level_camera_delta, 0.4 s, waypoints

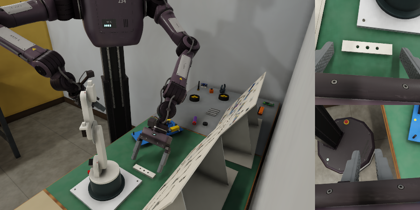R -255 399 763, 42 76 49, 75 1 -66, 23. L -41 512 537, -36 77 -54, -83 0 55, 108. Base. Camera 546, 0 45 89, 100 0 0

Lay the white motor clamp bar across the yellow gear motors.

R500500500 L491518487499501499500 B500500500
